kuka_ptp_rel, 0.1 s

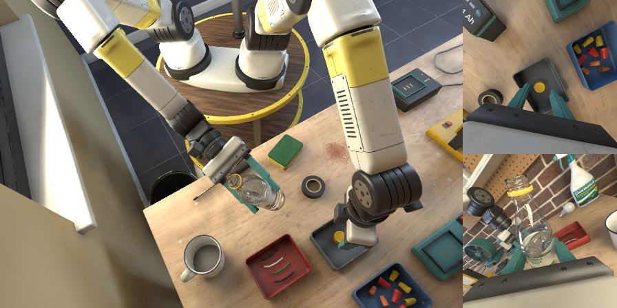R joints 0 41 32 126 -29 -41 11, 571 249 142, 48 83 -28, 71 -56 -43, 59. L joints 17 35 -16 89 2 52 62, 582 442 54, 0 0 -100, 100 7 0, 50. Camera 811 303 745, -47 -22 -85, -26 96 -11

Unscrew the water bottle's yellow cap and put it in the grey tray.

R: PTP_REL {A1 0.61, A2 1.05, A3 0.92, A4 -0.78, A5 1.10, A6 0.23, A7 2.40}
R: GRIP(48.8)
L: PTP_REL {A1 -0.12, A2 -2.05, A3 0.12, A4 -0.42, A5 -0.68, A6 2.34, A7 -1.71}
